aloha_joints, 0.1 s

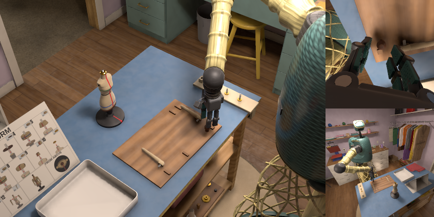R joints 98 61 37 139 55 58 63, 382 -273 89, 1 0 -100, 39 -92 0, 44. Torso joints 824. Base. Camera 445 940 1400, 8 -69 -72, -100 -9 -2
[1.710, 1.072, 0.645, 2.424, 0.955, 1.020, 1.093, 0.40, 0.824, 0.000, 0.000, 0.000]

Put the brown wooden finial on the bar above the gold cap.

[1.696, 1.061, 0.646, 2.408, 0.949, 1.009, 1.097, 0.40, 0.824, 0.000, 0.000, 0.000]
